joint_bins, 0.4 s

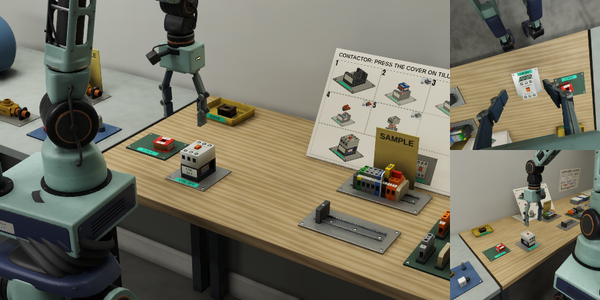R joints 42 5 33 126 -3 50 0, 375 -67 972, 1 0 -100, 13 99 0, 90. Torso joints 318. Base. Camera -1058 -928 1713, 79 42 -45, 46 -89 -2

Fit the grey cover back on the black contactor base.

128 125 128 129 130 129 126 166 128 128 128 128
